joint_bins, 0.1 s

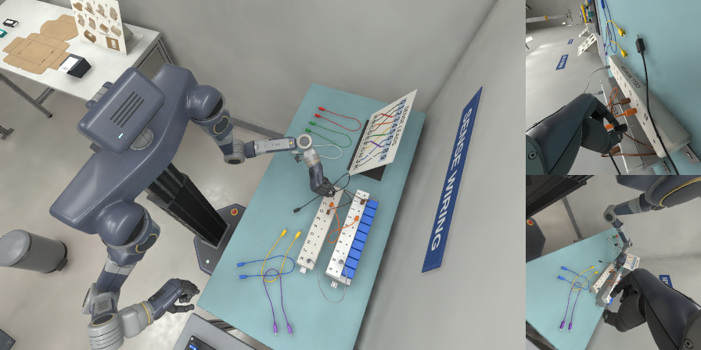R joints 106 56 -51 122 120 -106 -89, 281 -303 347, 56 10 -82, -18 98 0, 14, tips 15 26 124, 15 68 125, 6 43 74, -10 40 66, -22 39 59. L joints 73 10 -46 87 -109 72 32, 515 266 104, 86 -2 -50, 1 100 -2, 2, tips 16 -33 124, 17 -55 126, 6 -45 63, -10 -43 56, -22 -42 51. Torso joints 737. Base. Camera 574 -204 1222, -29 35 -89, 89 44 -12

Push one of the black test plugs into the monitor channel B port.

128 128 128 128 128 128 128 38 128 128 128 128 128 128 128 128 128 128 128 128 128 128 128 127 129 128 124 129 126 126 0 128 128 128 128 128 128 128 128 128 128 128 128 128 128 128 128 128 128 128
